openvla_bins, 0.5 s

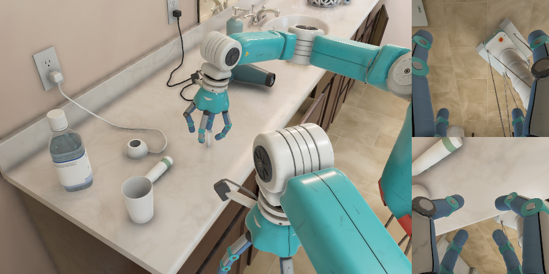R -1 -12 862, -15 82 56, 95 28 -14, 52, tips 0 -34 123, 31 0 122, 0 31 122, -31 0 122. L 96 187 519, 1 77 63, -19 -62 76, 126, tips 0 73 123, 73 0 123, 0 -73 123, -73 0 123. Camera 691, -1 -77 -63

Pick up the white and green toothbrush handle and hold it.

35 141 120 134 75 82 111 128 128 128 128 128 128 128 128 128 128 128 128 128 128 128 128 128 128 255 128 128 128 128 128 128 128 128 128 128 128 128
